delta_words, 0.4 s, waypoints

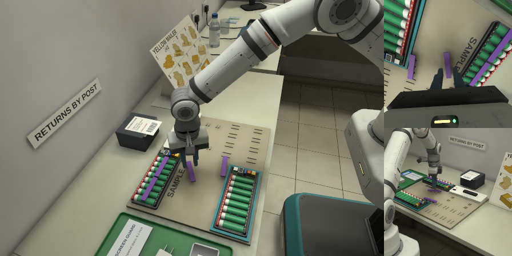R -35 591 505, 0 100 0, -98 0 -20, 24. Base. Camera 1408, -3 66 75, 100 5 0

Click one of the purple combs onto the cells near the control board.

R right 1 down 31 near 1 tipaway 0
